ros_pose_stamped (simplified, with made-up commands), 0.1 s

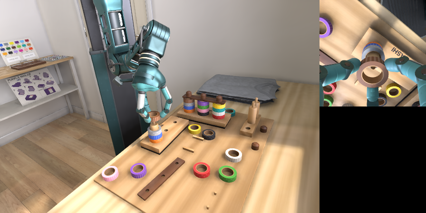R 349 48 131, 0 0 -100, -69 73 0, 40, tips 0 -28 152, 24 14 152, -25 14 152. Base. Camera 893 -65 436, -87 22 -45, 29 95 -10
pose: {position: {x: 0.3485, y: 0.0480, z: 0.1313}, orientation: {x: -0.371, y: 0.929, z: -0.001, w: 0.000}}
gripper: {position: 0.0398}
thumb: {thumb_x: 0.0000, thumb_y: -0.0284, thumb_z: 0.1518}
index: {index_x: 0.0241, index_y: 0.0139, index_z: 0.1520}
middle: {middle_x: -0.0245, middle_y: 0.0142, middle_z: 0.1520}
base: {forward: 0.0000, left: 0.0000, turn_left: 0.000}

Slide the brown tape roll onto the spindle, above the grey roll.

pose: {position: {x: 0.3475, y: 0.0472, z: 0.1150}, orientation: {x: -0.371, y: 0.929, z: -0.001, w: 0.000}}
gripper: {position: 0.0252}
thumb: {thumb_x: 0.0000, thumb_y: -0.0204, thumb_z: 0.1489}
index: {index_x: 0.0137, index_y: 0.0073, index_z: 0.1485}
middle: {middle_x: -0.0146, middle_y: 0.0088, middle_z: 0.1478}
